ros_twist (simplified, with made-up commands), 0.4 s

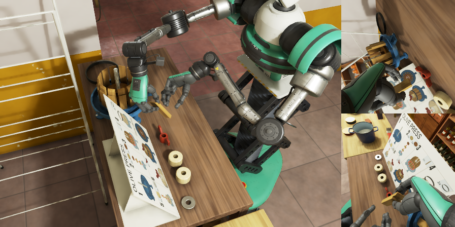R 539 -2 195, -53 5 -85, 72 55 -42, 10, tips 15 33 124, 24 58 125, 7 59 125, -10 43 56, -22 41 51. L 466 -13 156, 68 52 -52, -42 86 30, 36, tips 15 -21 124, 24 -72 126, 7 -72 126, -10 -41 65, -21 -39 59. Base. Camera 877 710 1018, -33 -59 -74, -88 47 2

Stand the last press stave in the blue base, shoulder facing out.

right_twist: {linear: {x: -0.033, y: -0.168, z: 0.021}, angular: {x: -0.22, y: -0.47, z: -0.65}}
right_gripper: {position: 0.000}
right_thumb: {thumb_x: 0.000, thumb_y: 0.000, thumb_z: 0.000}
right_index: {index_x: 0.000, index_y: 0.000, index_z: 0.000}
right_middle: {middle_x: 0.000, middle_y: 0.000, middle_z: 0.000}
right_ring: {ring_x: 0.000, ring_y: 0.000, ring_z: 0.000}
right_little: {little_x: 0.000, little_y: 0.000, little_z: 0.000}
left_twist: {linear: {x: -0.054, y: 0.013, z: 0.019}, angular: {x: -0.69, y: 0.86, z: 0.05}}
left_gripper: {position: 0.036}
left_thumb: {thumb_x: 0.000, thumb_y: 0.000, thumb_z: 0.000}
left_index: {index_x: 0.000, index_y: 0.000, index_z: 0.000}
left_middle: {middle_x: 0.000, middle_y: 0.000, middle_z: 0.000}
left_ring: {ring_x: 0.000, ring_y: 0.000, ring_z: 0.000}
left_little: {little_x: 0.000, little_y: 0.000, little_z: 0.000}
cmd_vel: {linear: {x: 0.000, y: 0.000}, angular: {z: 0.000}}
